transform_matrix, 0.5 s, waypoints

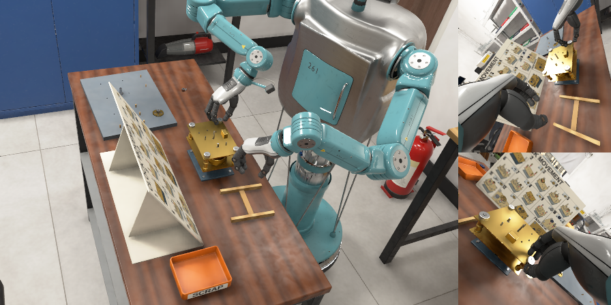R 431 -136 970, 5 -1 -100, 96 -28 5, 20, tips 15 30 124, 24 64 125, 6 65 125. L 559 123 1031, -1 0 -100, -42 91 0, 33, tips 16 -23 124, 21 -71 126, 4 -71 126. Base. Camera 1267 646 1892, -55 -48 -68, -73 67 12
right matrix: 0.279 0.959 0.050 0.431 0.960 -0.279 -0.015 -0.136 0.000 0.052 -0.999 0.970; gripper: 0.020; thumb: 0.015 0.030 0.124; index: 0.024 0.064 0.125; middle: 0.006 0.065 0.125
left matrix: -0.909 -0.417 -0.005 0.559 -0.417 0.909 -0.001 0.123 0.005 0.001 -1.000 1.031; gripper: 0.033; thumb: 0.016 -0.023 0.124; index: 0.021 -0.071 0.126; middle: 0.004 -0.071 0.126
base: 0.000 0.000 0.000

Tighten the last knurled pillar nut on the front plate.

right matrix: -0.505 0.862 0.037 0.431 0.863 0.505 0.022 -0.138 0.001 0.043 -0.999 0.969; gripper: 0.021; thumb: 0.015 0.029 0.124
left gripper: 0.034; thumb: 0.015 -0.022 0.125
